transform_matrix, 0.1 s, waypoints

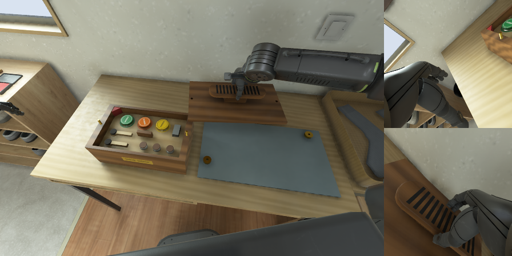R 557 -236 1078, 0 0 -100, 99 -16 0, 50, tips 13 9 104, 20 72 105, 5 71 106, -9 36 47, -18 35 43. L 500 479 1091, 0 0 -100, -97 26 0, 81, tips 13 10 103, 18 -89 104, 3 -90 105, -11 -90 102, -24 -88 86. Base. Head -9 54. Camera 127 -10 1495, 57 -9 -81, -15 -99 0
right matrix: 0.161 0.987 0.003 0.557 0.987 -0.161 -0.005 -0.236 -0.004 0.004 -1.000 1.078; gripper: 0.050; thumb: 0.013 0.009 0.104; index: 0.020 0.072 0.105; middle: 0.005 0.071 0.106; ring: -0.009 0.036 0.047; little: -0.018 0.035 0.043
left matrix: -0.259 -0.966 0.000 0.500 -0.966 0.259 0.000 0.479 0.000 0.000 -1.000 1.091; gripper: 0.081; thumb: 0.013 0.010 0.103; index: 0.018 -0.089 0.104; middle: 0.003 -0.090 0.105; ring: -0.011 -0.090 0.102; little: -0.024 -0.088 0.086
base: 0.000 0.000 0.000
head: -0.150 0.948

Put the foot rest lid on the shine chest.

right matrix: 0.181 0.983 0.002 0.531 0.983 -0.181 0.000 -0.141 0.001 0.002 -1.000 1.088; gripper: 0.037; thumb: 0.014 0.037 0.098; index: 0.019 0.058 0.104; middle: 0.005 0.056 0.102; ring: -0.009 0.035 0.047; little: -0.018 0.034 0.043
left matrix: -0.247 -0.969 -0.002 0.500 -0.969 0.246 0.003 0.479 -0.002 0.003 -1.000 1.091
head: -0.147 0.947
